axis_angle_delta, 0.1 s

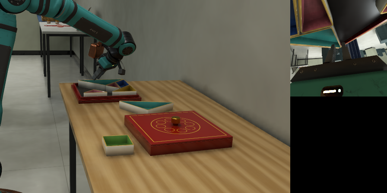R 698 50 75, -9 66 -75, -99 -15 -1, 20. Camera -533 -1137 458, 78 57 -27, 60 -80 4

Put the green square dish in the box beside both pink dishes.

position: -2.2 -2.7 0.5; rotation: -0.06 0.00 -1.00 8.0
